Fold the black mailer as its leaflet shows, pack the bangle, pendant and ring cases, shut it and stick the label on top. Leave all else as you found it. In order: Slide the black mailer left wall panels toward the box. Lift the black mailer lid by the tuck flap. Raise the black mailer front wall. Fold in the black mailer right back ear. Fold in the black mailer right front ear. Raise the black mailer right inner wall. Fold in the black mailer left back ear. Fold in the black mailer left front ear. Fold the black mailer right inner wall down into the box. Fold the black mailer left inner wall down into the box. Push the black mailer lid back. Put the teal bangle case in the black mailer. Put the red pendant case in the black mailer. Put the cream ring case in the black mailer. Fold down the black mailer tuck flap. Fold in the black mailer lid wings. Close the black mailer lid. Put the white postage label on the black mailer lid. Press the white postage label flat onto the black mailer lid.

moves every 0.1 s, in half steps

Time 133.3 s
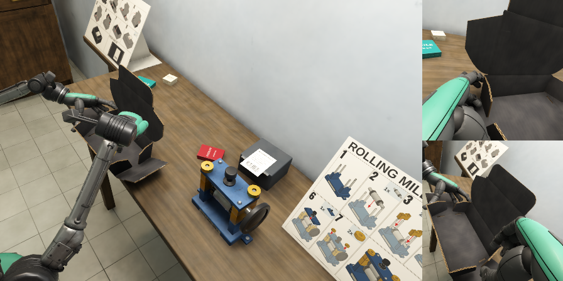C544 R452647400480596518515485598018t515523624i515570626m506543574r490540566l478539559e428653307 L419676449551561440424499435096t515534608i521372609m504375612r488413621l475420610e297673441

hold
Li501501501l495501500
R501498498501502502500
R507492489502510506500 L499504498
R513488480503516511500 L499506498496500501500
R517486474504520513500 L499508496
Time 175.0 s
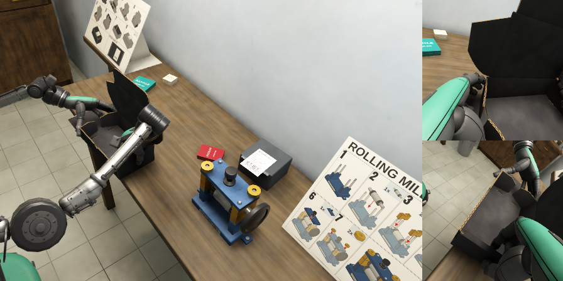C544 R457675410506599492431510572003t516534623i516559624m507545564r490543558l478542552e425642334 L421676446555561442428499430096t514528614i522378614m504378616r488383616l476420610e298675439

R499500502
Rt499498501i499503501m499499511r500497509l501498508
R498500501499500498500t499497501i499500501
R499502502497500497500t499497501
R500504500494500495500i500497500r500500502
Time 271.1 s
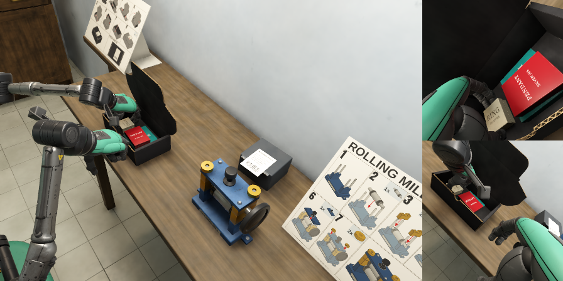C544 R444652385494600506559499581062t515508624i523585626m506585625r490541566l478540559e423660299 L440678452482596521422499438039t515481624i524427625m506427624r490457556l478458551e347645447

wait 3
Lt501490498i500505499m500504499
L500500500t500501500i500501500m500501500
Li500499500m500499500
Lt500501500i500498500m500498500
Lt500501500i500497500m500497500
Lt500502500i500497500m500497500
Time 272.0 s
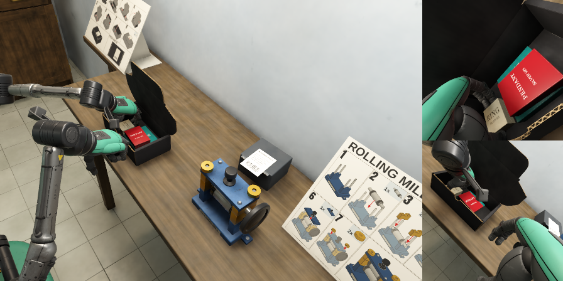C544 R444652385494600506559499581062t515508624i523585626m506585625r490541566l478540559e423660299 L440680452482596521422499438044t514484624i524425625m506424625r490457556l478458551e347646447

Lt500504500i500495500m500496500r500502503l501502502
Lr500503504l500501503
Lt501502500m500498500r500502506l501502505
Ll500501503
L500498500m500499500l500500502
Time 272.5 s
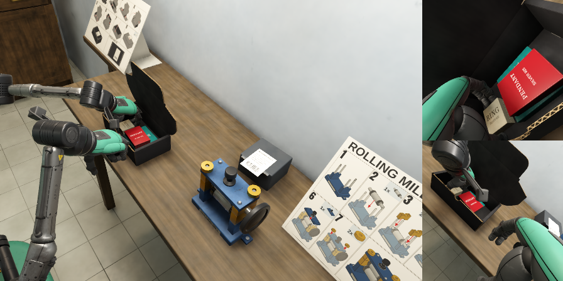C544 R444652385494600506559499581062t515508624i523585626m506585625r490541566l478540559e423660299 L440680452482596521422499438052t515487624i524420625m507420625r490460562l478460556e347646447

L500494500r500500502l500500502
L500484500r500500502
L498472501r500500502
L500462500r500500502l500500502
L500460500r500500502
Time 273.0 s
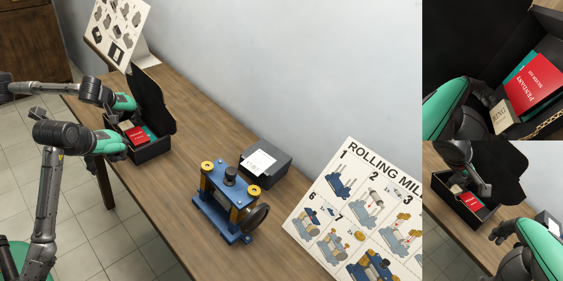C544 R444652385494600506559499581062t515508624i523585626m506585625r490541566l478540559e423660299 L440675452482596521422499438053t515487624i524420625m507420625r490460565l478460558e347644447

L498448499l501500501
L492430494l501501501
L492432494
L494460495
hold
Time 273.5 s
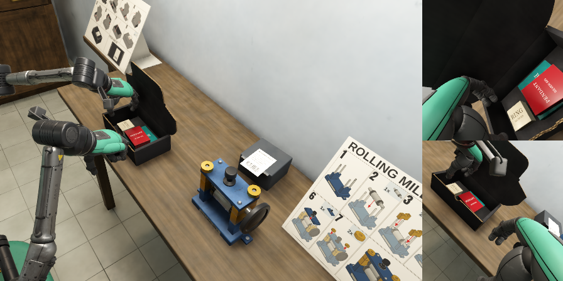C544 R444651385494600506559498581062t515508624i523585626m506585625r490541566l478540559e423660299 L439662451482596521422499438053t515487624i524420625m507420625r490460566l479461560e349639448

hold
hold
R502508535508500506500t500504500i500498500m500497500 L489454505499500490500t500497500i500503500m500502500
R505516572514502512500t500509500i500492500m500492500 L478410511498502478500t500491500i500508500m500508500e470482538
R507522594520502517500t500513500i500489500m500488500 L470382517495504470500t500488500i500511500m500511500
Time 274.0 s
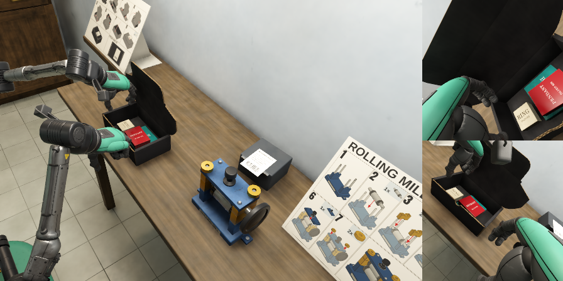C544 R445653392490599511559497581055t515512624i523582626m506582626r490541566l478540559e423661304 L437653452489597521422504438047t515485624i524423625m507422625r490460566l479461560e347637451

R506520596519502515500t500512500i500489500m500488500 L470386517495506470500t500490499i499504500m500504500r500500499l500500499
R507522594521500515500t500499500i500499500m500499500 L471384515495506470500t500501500i500501500r499500500l500499500
R507522592521500515500t501509499i500494499m500495499r500500499 L475386514495506470500t500498500i500502500m500503500r499500500l500499500
R509522593522502516500t500499500i500496500m500497500r500499500 L483394513495504470500t501490498i500508499m500507499r500500499l500500499
R505520588519502515500t500503500i500495500m500495500 L498408509495504470500t500499500i500502500m500501500r501500500l500501500
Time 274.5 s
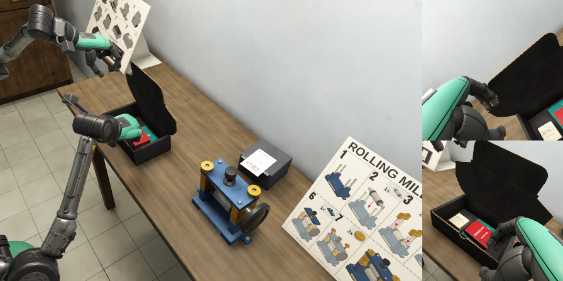C544 R446658416476593527560493579032t516524624i524570625m506571625r490540566l478540559e421666318 L432625456516597516422523441029t515475624i524431625m507431625r489460566l478460559e339633459

R505512559513502509500t500504500i500498500m500498500 L534438500495504470500t500498500i500502500m500501500e504488499
Rt501519496i499491498m500492497r500501498l501500499 L570468490495506470500t499504501i500498500m500499501r500500501e519494486
Rt500499500i500499500m500499500r500501500l500499501 L599490481495506470500i500499500
R499500498t499496501 L603500480495504470500
Rt499492502i501504501r500500501 L569504488498502480500
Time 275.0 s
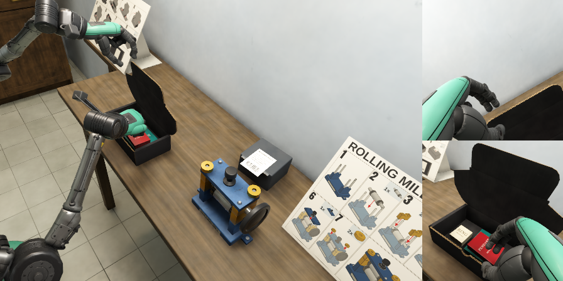C544 R447660424473591532561490578024t515527624i523566625m506567625r490541566l478539560e420667323 L450616453541591510427539443029t515475624i524431625m507431625r490460566l478461559e345631455

L530504495
Ri500501500
hold
hold
hold
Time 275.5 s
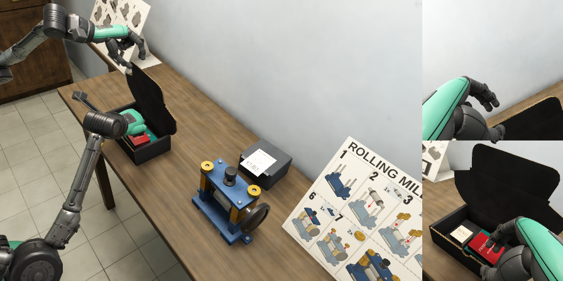C544 R446660424473591532561490578028t515525624i524568625m506568625r490540566l478539560e420667323 L453616453544589510429542443029t515475624i524431625m507431625r490460566l478461559e346632453

R500514500 L503516503
R500528500 L506530505
R499536498 L507540504499502498500
R502532499 L507536504
R499530498 L505536503
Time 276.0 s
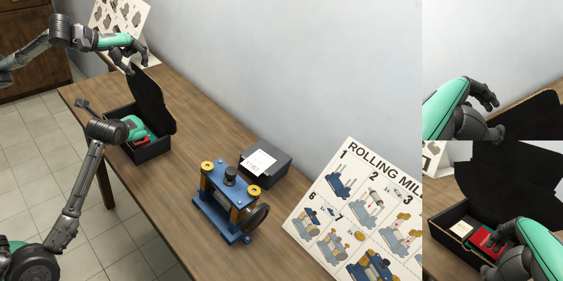C544 R447666424473591532561490579028t515525624i524568625m506568625r490540566l478539560e418670321 L455623453545589510429542444029t515475624i524431625m507431625r490460566l478461559e345636454

R500526500 L503532503
R499518498 L501520502
hold
hold
hold
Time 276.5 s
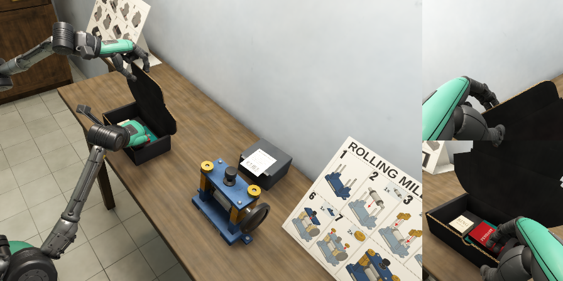C544 R447670423473591532561490578028t515525624i524568625m506568625r490540566l478539560e417671320 L455628454545589510429542444029t515475624i524431625m507431625r490460566l478461559e344638454

hold
hold
R499498502
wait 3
Rt500505500i500495500m500495500 Lt500496500i500504500m500505500
hold
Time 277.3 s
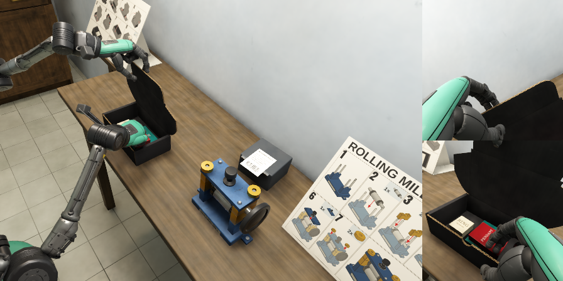C544 R447670424473591532561490578024t515527624i524566626m506566625r490540566l478539560e417671320 L455628454545589510429542444025t515473624i524433625m507433625r490460566l478461559e344638454

Rt500505500i500495500m500495500 Lt500496500i500505500m500505500
Rt500504500i500494500m500495500 Lt500496500i500505500m500505500
Rt500504500i500495500m500495500 Li500505500m500505500
Rt500504500i500494500m500495500 Lt500497500i500505500m500505500
Rt500505500i500494500m500495500 Lt500496500i500505500m500505500
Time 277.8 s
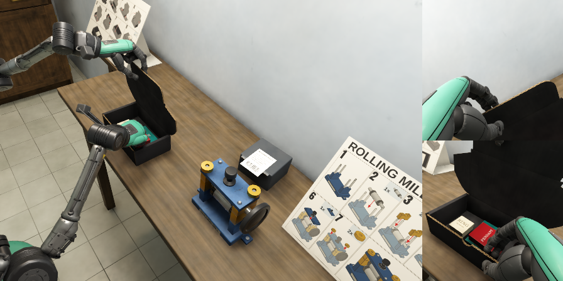C544 R447670424473591532561490578009t515534624i524558626m506558625r490540566l478539560e417671320 L455627454545589510429542444013t515468624i524440626m507441625r490460566l478461559e344638454

Rt500505500i500494500m500495500 Li500505500m500505500
Rt500505500i500494500m500495500 Lt500496500i500506500m500506500
Rt500500499i500495500m500495500 Lt500496500i500506500m500506500
Rt500508497i499496498m500498498r500500499l501501499 Lt500496500i500506499
Rt501516494i498492496m500495496r500500497l501500497 Lt500496500i500504499
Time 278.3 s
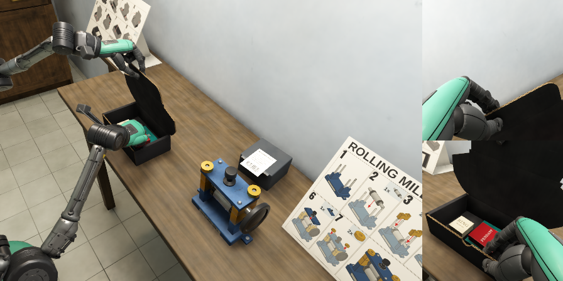C544 R447670424473591533561490578001t515536624i524553626m506551624r490540565l479539559e417671320 L455627454545589510429542444001t515464625i524447626m507448626r490460566l478461559e344638454

Rt502523491i497490494m500494495 Lt500496499i499503499m499503499
Rt502520492r500500497l501500497 Lt501488495i498506497m499506496r500500497l501499498
Rt502520492i497488495r500500497l501501497 Lt502481492i497510496m499510494
Rt502519493 Lt502480491i497511495r500500497l501499497
Rm499495498r500500497l500500498 Lt502480492r500500497
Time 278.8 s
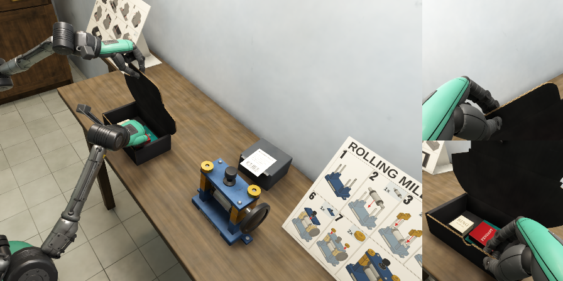C544 R447670424473591532561490578000t516539624i524554626m506550623r491540561l479540555e417671320 L455628454545589510429542444000t515462624i524448625m507449625r490460563l479460557e344638454

Rr500500497l500500498 Lr500500497l501500498
Lr500500497l500500498
Rm500494497r499501498l500501498 Lr500500497l500500498
hold
L499500498r500499497l500499498
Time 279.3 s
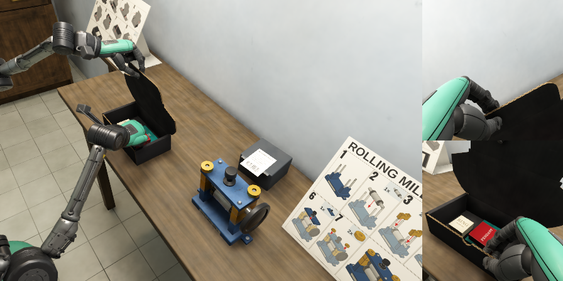C544 R447670424473591532561490578000t516539624i524554626m507550623r490541558l479540552e417671320 L455628454545589510429542444000t515462624i524448625m507449625r490460559l479460554e344638454

Rt501519492r500501499l500501499 L494502495507500488500
L489504493515502475500
L487506491519504467500r500499499l500499498
Rr500501499l500501499 L487508491519506467500e455546516
L487510491519506465500e454544514
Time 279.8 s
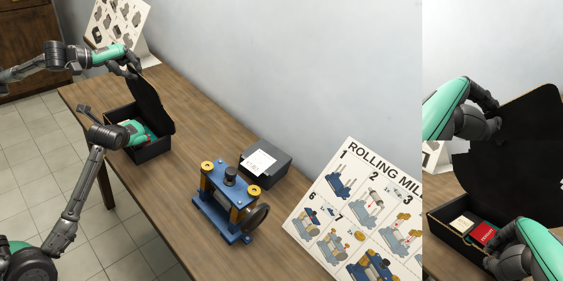C544 R447670424473591533561490578000t516539624i524554626m507550623r490542556l478542551e417671320 L454628452564575518439563452000t516461624i524447625m507449625r490458557l478458551e337647456

L486512489519506465500r499499499
L486514489519506467500
L486518489521506466500
L486522489522504468500
L486528489522504470500
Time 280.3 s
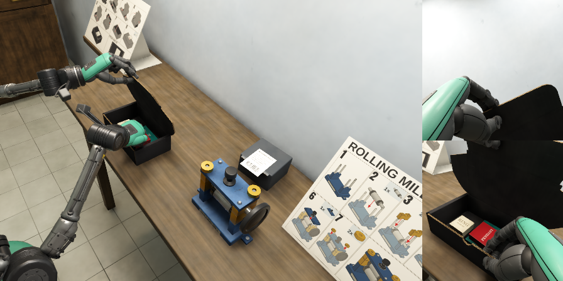C544 R446670424473591533561490578000t516539624i524554626m507550623r490542556l478542551e417671320 L450630450583550526459585467000t516460623i524445626m507449625r490458556l478458551e326659456

R500498500501500502500 L489532493521504473500t501483493i496515494r500499499
L492538494517504474500
L495542497516502476500t501485494m498512494e476548470
Rt500518493r500501500 L500546500513502481500e480542468
L503544503512504484500
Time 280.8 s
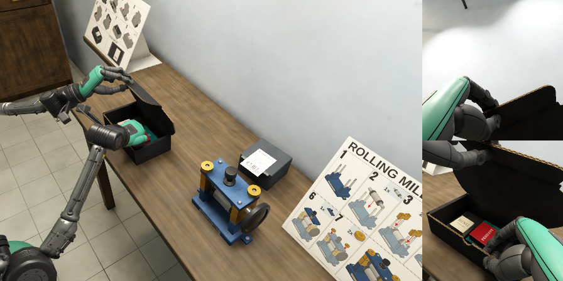C544 R446670424472590533562490578000t516539624i524554626m507550623r490543556l478542551e417671320 L448635448592527529477596481000t515458622i523446626m506447626r490457556l478458551e320670450

L506546505509502489500
L506544507508502491500
L509540508505500494500i498512495m499514492
L509530508503500497500t503482493m499513493
Li498510496
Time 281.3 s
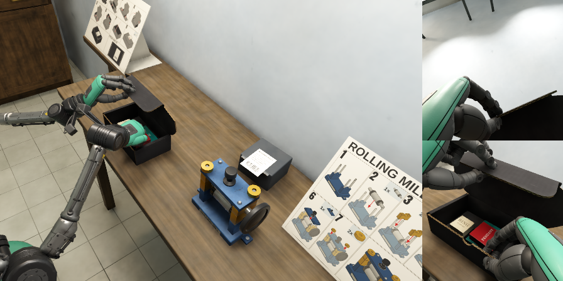C544 R446670424472590533562490578000t516539624i524554626m507550623r490543556l478542551e417671320 L449640449594518529485598488000t515462624i523448625m509445626r490457556l478458551e318676445

hold
hold
L509522508t501491497i499505498m498508497
L514528511t500501500i500501500m500501500
L517532514i500499500m500499500
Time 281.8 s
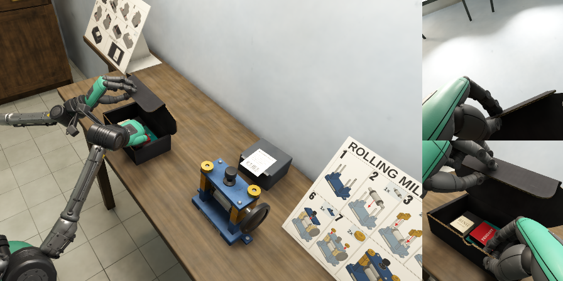C544 R446670424472590533562491578000t516539624i524554626m507550623r490543556l478542551e417671320 L449642450594518530485598488005t514463624i524445627m509441628r490457556l478458551e318676445

L516528510497500505500t500502500i500500499m500501499
L504512499494500508500t501501500i499501499m499503498
L488494489493500511500t501502500i499500499m499504498
L478478482491500511500t501508500i500490500m499497497r500502504l500501503
L475472480491502511500t501512500i501484499m497493496r500501504
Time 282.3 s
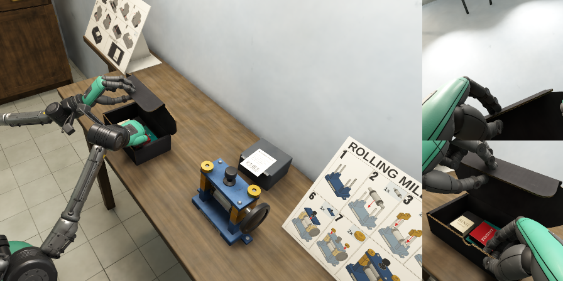C544 R446670424472590533562491578000t516539624i524554626m507550623r490543556l478542551e417671320 L447642447593525528479596483017t515469624i524438626m509436626r490458558l478459552e317676445

L472468477491502511500t500508500i500486498m497492497r500502507l501502506
L470466478490504509500t500502500i499493499m497495498l500501504
L469464474490504509500i499501500m497499499r500500504l500500503
Rt501518493m498493496 L470466478492504509500t500499500i500504501m499502501r500500502l500500502
L481478485r500500502
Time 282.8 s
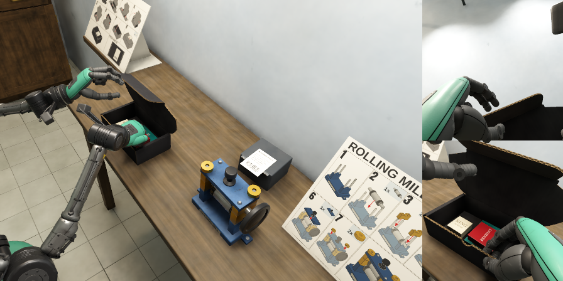C544 R447670424472590533562491578000t516539624i524553626m506550623r490543556l478542551e417671320 L440634442591534523471593477028t515474624i523431625m505431624r490459564l478460558e314673451

L492490494499502502500m501502501
Li500501500r500500502l501500501
hold
Ll501500501
Rt501509497i498494498m500497498 L488500510492498502500t500501500i500499500m500499500
R499498498t500499500i500499500m500499500 L466498527477498507500
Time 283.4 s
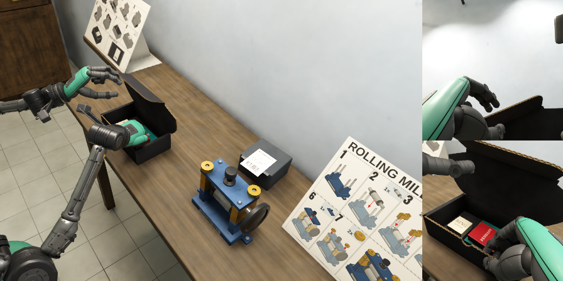C544 R447670424472590533562491578000t516539624i524554626m505550623r490543556l478542551e417671320 L439634442591536522470592475027t515474624i524432625m506432625r490459566l479461559e313672452

R499496498i500501500m500501500 L447496541465498508500e457484530
Rt500499500i500502500m500502500 L440496545461498510500e450478534
R500488500t500499500i500502500m500503500 L440496545462498511500
R500476500t500498500i500503500m500503500 L442496544462498511500
R500466500t500491500i500509500m500510501r500498503l500498503 L443498546464498511500
